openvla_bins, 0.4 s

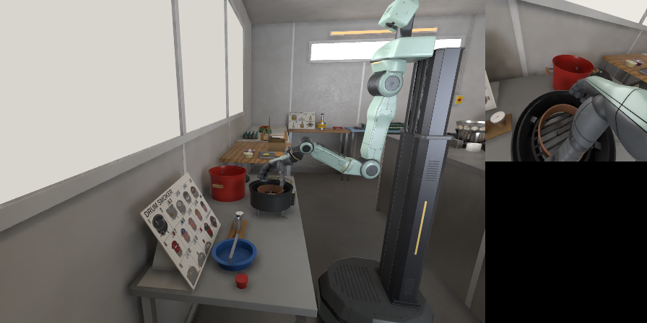R 145 105 1291, -34 94 -2, -60 -20 78, 115, tips 20 -26 140, 28 139 140, 5 140 141, -16 135 140. Base. Camera 597, 0 -97 -25

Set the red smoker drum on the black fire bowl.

128 121 126 128 128 128 255 127 128 128 128 128 128 128 128 128 128 132 126 128 128 128
